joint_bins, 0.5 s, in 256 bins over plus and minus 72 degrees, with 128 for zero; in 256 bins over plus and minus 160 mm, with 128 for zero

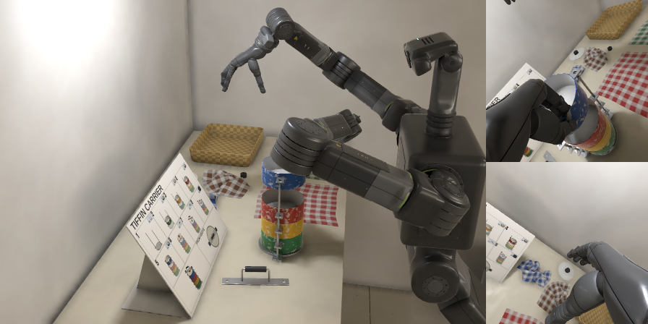R joints 113 44 -71 84 -102 97 -142, 538 -254 455, 0 0 -100, 100 0 0, 96, tips 15 -12 123, 21 106 124, 4 106 125, -13 107 122, -28 104 102. L joints 116 9 -95 124 64 -73 98, 332 -110 266, 8 -11 -99, -88 46 -12, 0, tips 16 -38 124, 22 -51 126, 5 -47 124, -13 -46 121, -27 -49 110. Torso joints 300. Base. Camera 243 1237 954, 18 -88 -44, -98 -20 0

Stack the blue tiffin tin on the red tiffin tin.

128 128 128 128 128 128 128 255 128 128 128 128 128 128 128 128 128 128 128 128 128 128 128 126 127 126 129 125 128 130 1 128 128 128 128 128 128 128 127 129 128 128 128 128 128 128 128 128 128 128
